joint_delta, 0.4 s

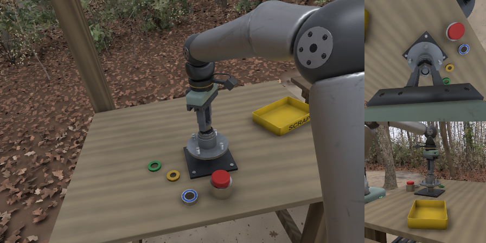R joints 9 25 27 86 -12 72 -34, 569 97 143, 0 0 -100, -81 59 0, 29. Torso joints 404. Base. Camera -8 187 539, 84 -3 -54, -12 -98 -13

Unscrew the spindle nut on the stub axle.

R566512594507456501042491 B500500500
